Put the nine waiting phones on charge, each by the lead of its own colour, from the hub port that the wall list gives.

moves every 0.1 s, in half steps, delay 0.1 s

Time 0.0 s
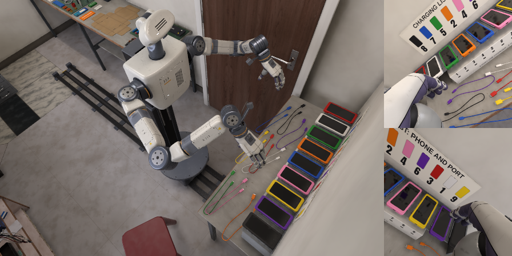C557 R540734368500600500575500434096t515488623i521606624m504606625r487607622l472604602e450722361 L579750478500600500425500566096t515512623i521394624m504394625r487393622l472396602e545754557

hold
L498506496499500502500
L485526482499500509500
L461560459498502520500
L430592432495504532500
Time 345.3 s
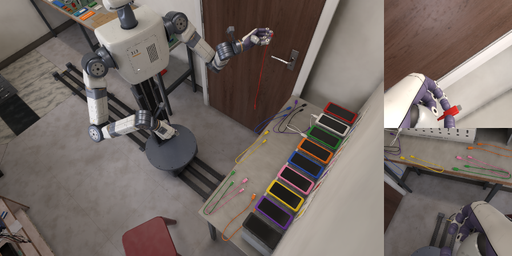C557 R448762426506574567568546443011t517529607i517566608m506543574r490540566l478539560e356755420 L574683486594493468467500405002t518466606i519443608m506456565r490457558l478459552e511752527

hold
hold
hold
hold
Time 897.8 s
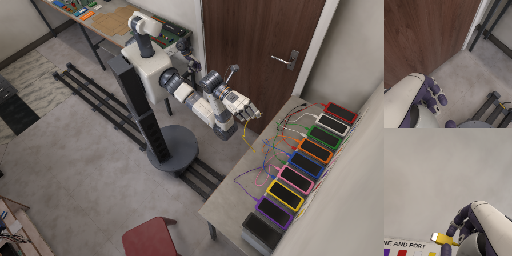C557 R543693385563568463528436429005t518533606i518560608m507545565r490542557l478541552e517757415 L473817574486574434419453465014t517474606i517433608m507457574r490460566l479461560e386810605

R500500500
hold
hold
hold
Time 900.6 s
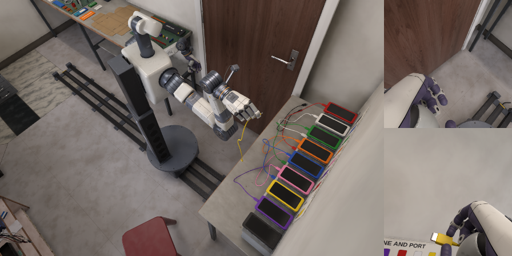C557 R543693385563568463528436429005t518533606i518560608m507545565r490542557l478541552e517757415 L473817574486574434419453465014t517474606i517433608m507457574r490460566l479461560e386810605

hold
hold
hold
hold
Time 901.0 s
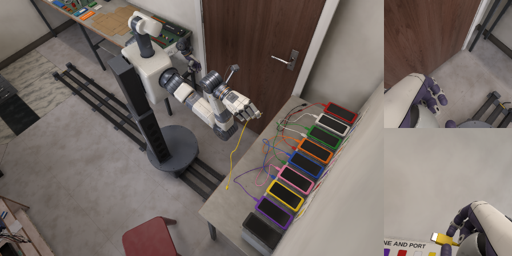C557 R543693385563568463528436429005t518533606i518560608m507545565r490542557l478541552e517757415 L473817574486574434419453465014t517474606i517433608m507457574r490460566l479461560e386810605

hold
hold
hold
hold
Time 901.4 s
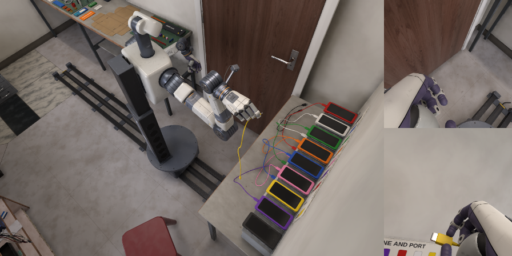C557 R543693385563568463528436429005t518533606i518560608m507545565r490542557l478541552e517757415 L473817574486574434419453465014t517474606i517433608m507457574r490460566l479461560e386810605

hold
hold
hold
Rt501502499
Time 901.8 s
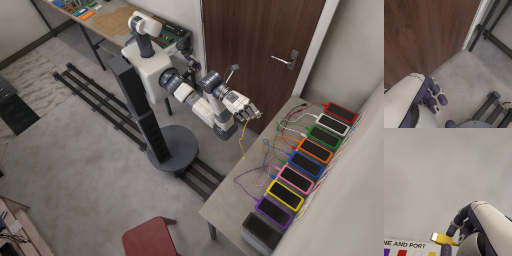C557 R543693385563568463528436429005t518533606i518560608m507545565r490542557l478541552e517757415 L473817574486574434419453465014t517474606i517433608m507457574r490460566l479461560e386810605

hold
hold
hold
hold
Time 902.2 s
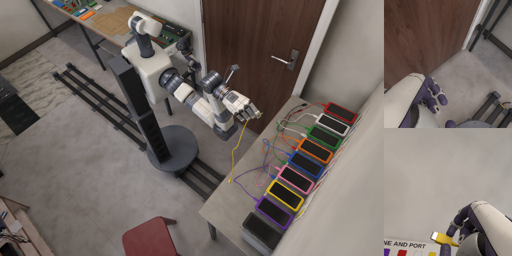C557 R543693385563568463528436429005t519532607i518559608m507545565r490542557l478541552e517757415 L473817574486574434419453465014t517474606i517433608m507457574r490460566l479461560e386810605

hold
hold
hold
hold
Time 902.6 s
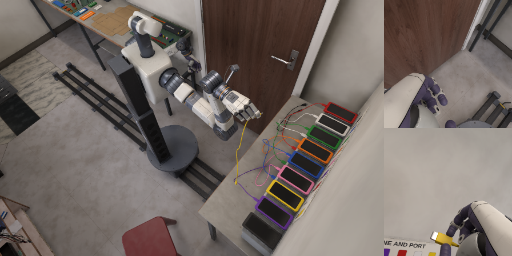C557 R543693385563568463528436429005t519532607i518559608m507545565r490542557l478541552e517757415 L473817574486574434419453465014t517474606i517433608m507457574r490460566l479461560e386810605

hold
hold
hold
hold
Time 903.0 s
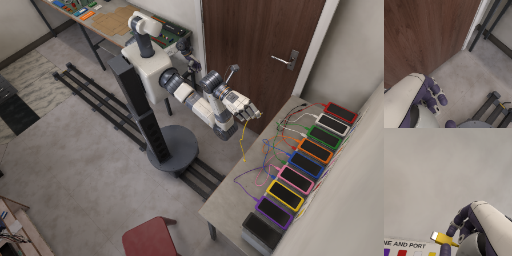C557 R543693385563568463528436429005t519532607i518559608m507545565r490542557l478541552e517757415 L473817574486574434419453465014t517474606i517433608m507457574r490460566l479461560e386810605

hold
hold
hold
hold
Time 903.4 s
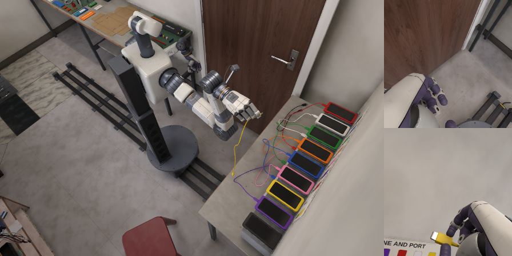C557 R543693385563568463528436429005t519532607i518559608m507545565r490542557l478541552e517757415 L473817574486574434419453465014t517474606i517433608m507457574r490460566l479461560e386810605

hold
hold
hold
hold
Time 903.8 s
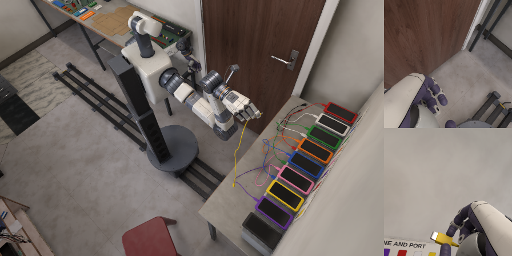C557 R543693385563568463528436429005t519532607i518559608m507545565r490542557l478541552e517757415 L473817574486574434419453465014t517474606i517433608m507457574r490460566l479461560e386810605

hold
hold
hold
hold
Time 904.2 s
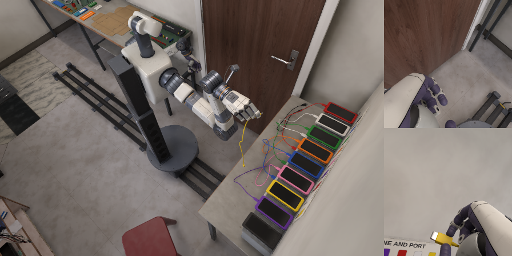C557 R543693385563568463528436429005t519532607i518559608m507545565r490542557l478541552e517757415 L473817574486574434419453465014t517474606i517433608m507457574r490460566l479461560e386810605

hold
hold
hold
hold
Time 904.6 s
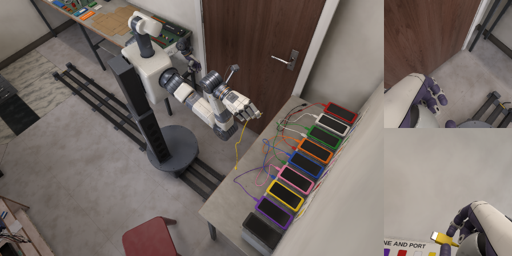C557 R543693385563568463528436429005t519532607i518559608m507545565r490542557l478541552e517757415 L473817574486574434419453465014t517474606i517433608m507457574r490460566l479461560e386810605

hold
hold
hold
hold
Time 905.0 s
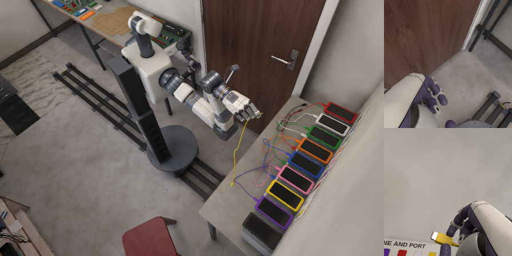C557 R543693385563568463528436429005t519532607i518559608m507545565r490542557l478541552e517757415 L473817574486574434419453465014t517474606i517433608m507457574r490460566l479461560e386810605

hold
Rt499502499
hold
hold
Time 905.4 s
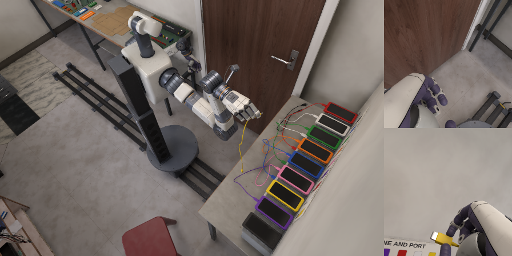C557 R543693385563568463528436429005t519532607i518559608m507545565r490542557l478541552e517757415 L473817574486574434419453465014t517474606i517433608m507457574r490460566l479461560e386810605

hold
hold
hold
hold
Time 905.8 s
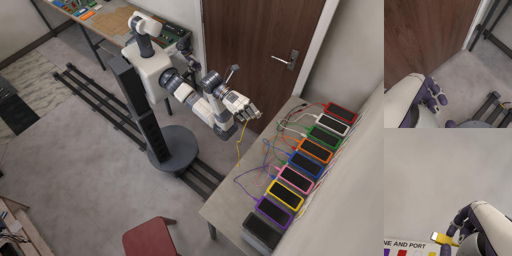C557 R543693385563568463528436429005t518532607i518559608m507545565r490542557l478541552e517757415 L473817574486574434419453465014t517474606i517433608m507457574r490460566l479461560e386810605

hold
hold
hold
hold
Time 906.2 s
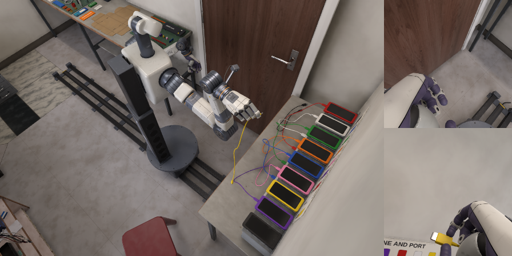C557 R543693385563568463528436429005t518532607i518559608m507545565r490542557l478541552e517757415 L473817574486574434419453465014t517474606i517433608m507457574r490460566l479461560e386810605

hold
hold
hold
hold
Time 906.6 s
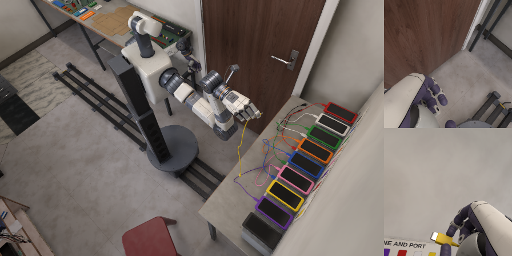C557 R543693385563568463528436429005t518532607i518559608m507545565r490542557l478541552e517757415 L473817574486574434419453465014t517474606i517433608m507457574r490460566l479461560e386810605

hold
hold
hold
hold
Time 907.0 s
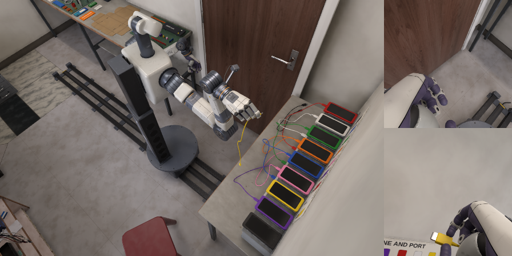C557 R543693385563568463528436429005t518532607i518559608m507545565r490542557l478541552e517757415 L473817574486574434419453465014t517474606i517433608m507457574r490460566l479461560e386810605

hold
hold
hold
hold
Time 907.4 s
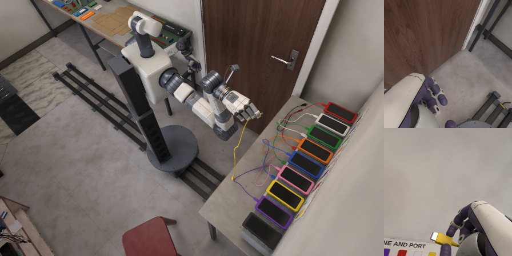C557 R543693385563568463528436429005t518532607i518559608m507545565r490542557l478541552e517757415 L473817574486574434419453465014t517474606i517433608m507457574r490460566l479461560e386810605

hold
hold
hold
hold
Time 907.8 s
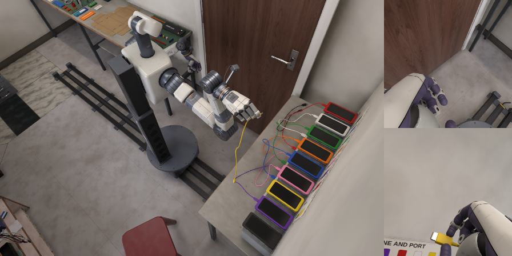C557 R543693385563568463528436429005t518532607i518559608m507545565r490542557l478541552e517757415 L473817574486574434419453465014t517474606i517433608m507457574r490460566l479461560e386810605

hold
hold
hold
hold
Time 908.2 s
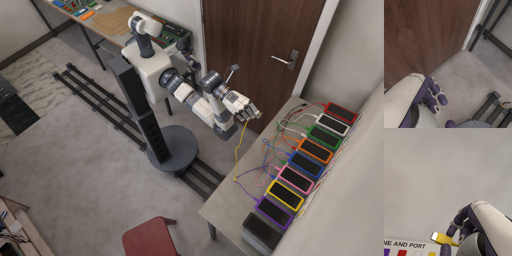C557 R543693385563568463528436429005t518532607i518559608m507545565r490542557l478541552e517757415 L473817574486574434419453465014t517474606i517433608m507457574r490460566l479461560e386810605

hold
hold
hold
hold
